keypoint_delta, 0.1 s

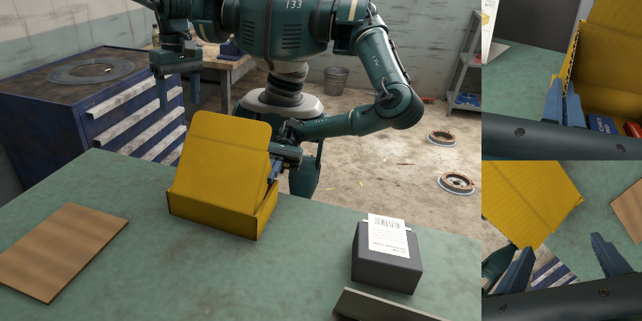R -143 307 722, -2 100 -8, -75 -7 -66, 73. L 65 476 653, -39 9 -92, -92 0 39, 2. Base. Camera 592, 0 55 84, 100 0 0

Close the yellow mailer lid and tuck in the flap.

R557500473494497531512503490 L500500500505501498496501501 B500500500
